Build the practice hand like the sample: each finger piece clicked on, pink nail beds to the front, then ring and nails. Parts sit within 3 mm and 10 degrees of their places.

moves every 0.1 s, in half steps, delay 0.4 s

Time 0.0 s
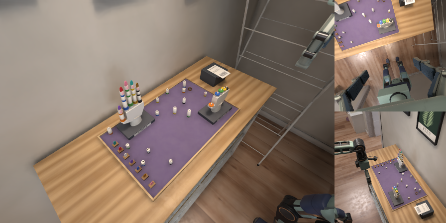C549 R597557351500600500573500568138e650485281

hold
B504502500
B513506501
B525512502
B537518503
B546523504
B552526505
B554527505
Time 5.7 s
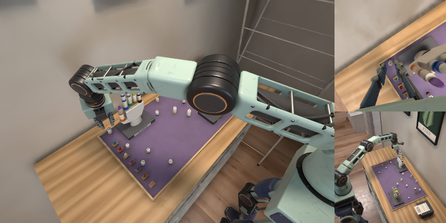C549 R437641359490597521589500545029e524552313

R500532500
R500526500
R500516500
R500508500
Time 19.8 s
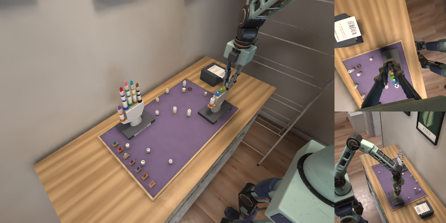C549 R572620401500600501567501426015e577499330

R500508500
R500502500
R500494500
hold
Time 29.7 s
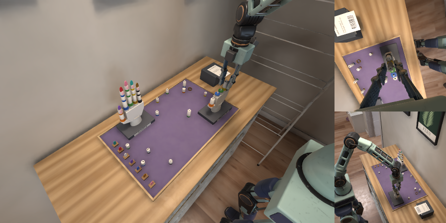C549 R568617397500600501567501425028e577497325

R455474488
R437516483
R428548479
R425566478
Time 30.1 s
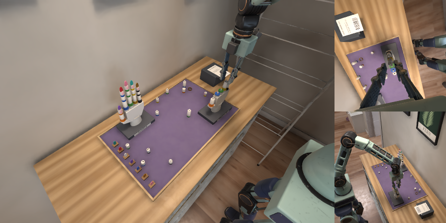C549 R566606397500600501567501425028e580494320

R425574478
R427574477
R431576480
R436580481
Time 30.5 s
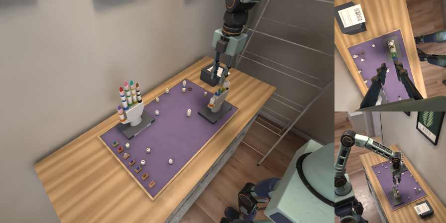C549 R554607393500600501567500425028e576495319

R446584484
R460572489
R481554496
R496530498
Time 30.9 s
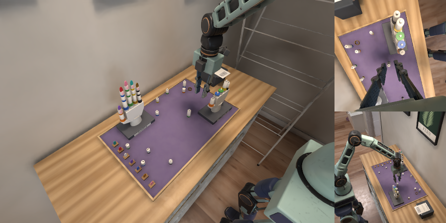C549 R538624389501600500567500425028e564503322

R502512499498500501500
hold
hold
hold
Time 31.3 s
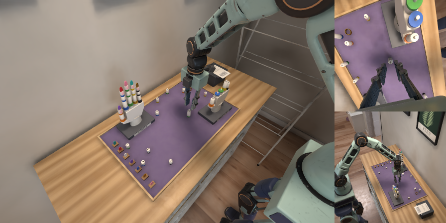C549 R529639386501600501567500426028e555511326

hold
R500518500
R500536500
R500544500
R500540500
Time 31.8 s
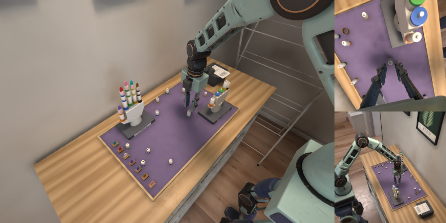C549 R529641386500600500567500426028e555512327

R500532500
R500526500
R500516500
R500508500
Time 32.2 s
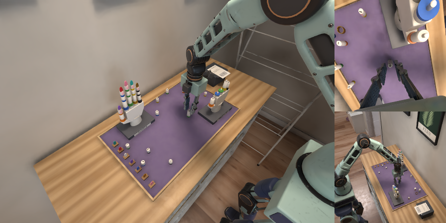C549 R529647386500600500567499426028e553515329

R500504500
hold
hold
R500500500500500500472
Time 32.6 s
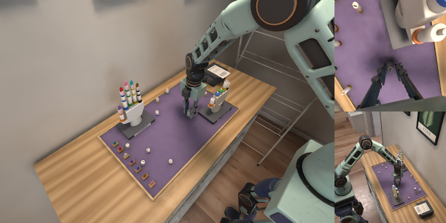C549 R529653386500600500567500426028e551518332

hold
hold
hold
hold
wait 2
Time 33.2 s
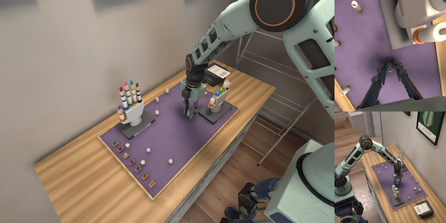C549 R529654386500600500567500426028e551518332

hold
R501496502
R504482502
R508462502
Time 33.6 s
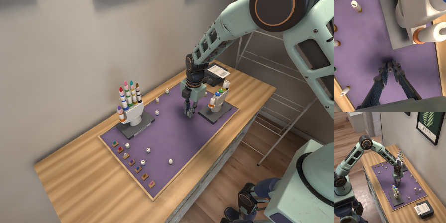C549 R529654386500600500567500426017e551518332

R523438502
R535418507
R543410509500500500500
R546408509
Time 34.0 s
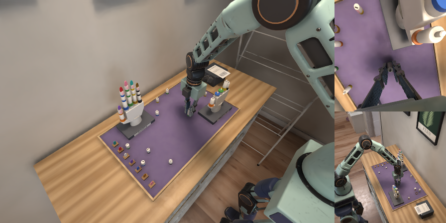C549 R530651387500600500567500426016e552517331

R547410511
R552414512
R565424514
R573438516
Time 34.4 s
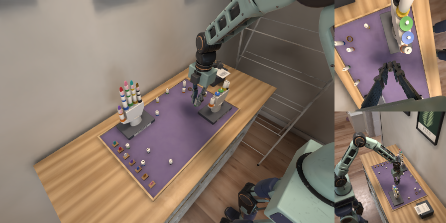C549 R538633388499600501567501426016e560507326

R573452516
R568468514
R544492510
R522510505
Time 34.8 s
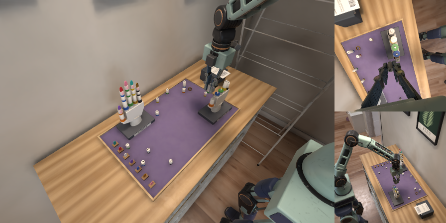C549 R550615391500600501567501426016e572498320

R507512503
hold
R500500500
hold
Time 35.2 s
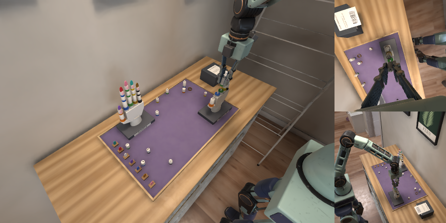C549 R563610393500600500567500426016e579494319

R500502500
R497510499
R497516499501500497500
R500518500
R500518500
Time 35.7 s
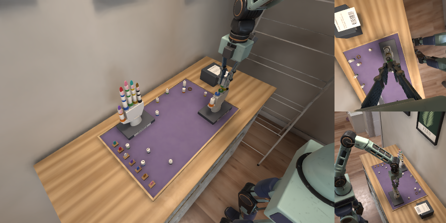C549 R563611393500600500567500426016e579495320

R500520500
R500522500
R500520500
R500526500
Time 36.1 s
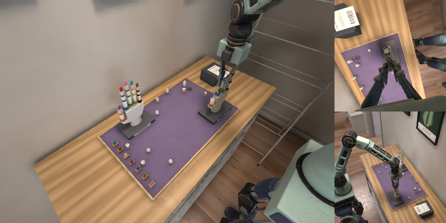C549 R563614393501600500567499426016e577496321

R500528500
R500528500
hold
hold
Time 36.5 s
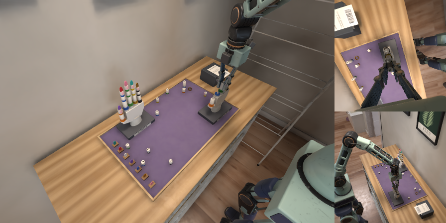C549 R563616393501600501567500425016e576496322

R500518500
R500510500
R500502500
R500496500
R500494500
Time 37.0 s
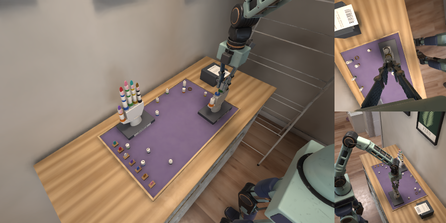C549 R563616393501600501567500425016e576496323

hold
hold
R500494500500500500512
hold
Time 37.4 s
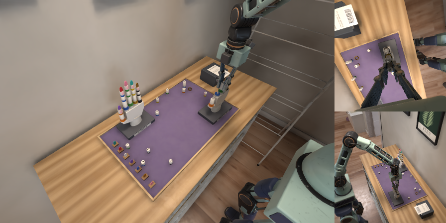C549 R563616393501600501567500425016e577496322

hold
hold
hold
hold
R500490500
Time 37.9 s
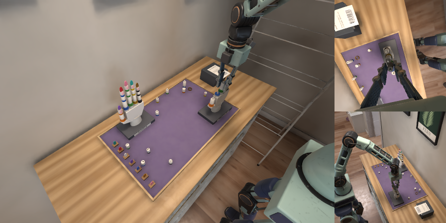C549 R563616393501600501567500425027e577496322

R500474500
R500452500
R499430503502500499500
R491432512501500497500
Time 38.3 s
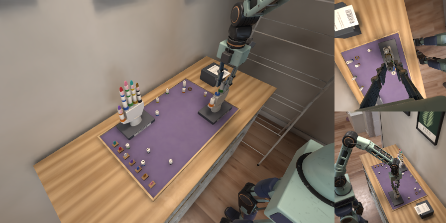C549 R563615393501600501567500425028e577496322

R477456528501500497500
R464496548501500497500
R455528564502500496500
R449546569
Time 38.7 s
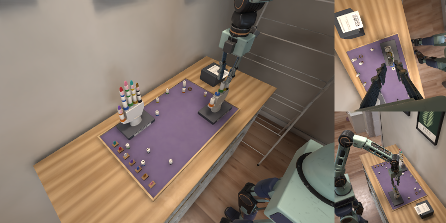C549 R563603394501600502567500425028e580493318

R449552569503500498500
R449556569503500498500
R448558572506500499500
R450560571506500499500
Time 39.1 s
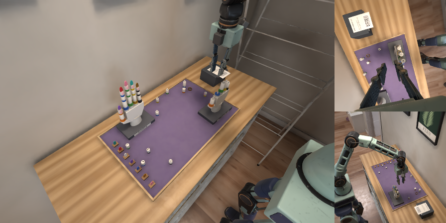C549 R554604405504600502567499425028e574498323

R451558568
R451562568504500500500
R451564568506500499500
R453566565
